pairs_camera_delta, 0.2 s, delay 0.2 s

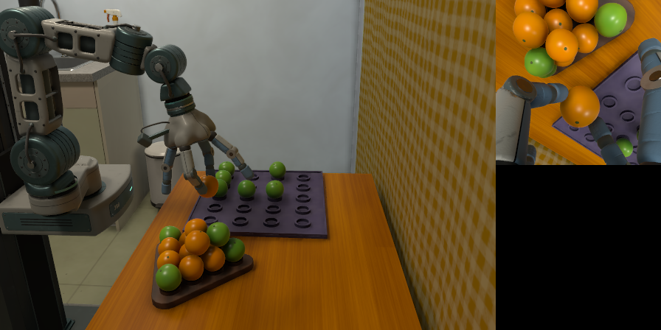R -91 35 1021, 28 91 31, 21 -38 90, 42, tips 0 -30 157, 98 0 156, 0 31 157, -97 0 156. Base. Camera 580, -3 -93 -37

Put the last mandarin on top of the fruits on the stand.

position x=-54 y=+36 z=-68 rotation rx=-0.9 ry=-4.4 rz=-4.7 grip=-15 thumb thumb_x=+0 thumb_y=+5 thumb_z=-2 index index_x=+0 index_y=+0 index_z=+0 middle middle_x=+0 middle_y=-9 middle_z=-4 ring ring_x=+0 ring_y=+0 ring_z=+0 | base forward=+0 left=+0 turn_left=+0.0
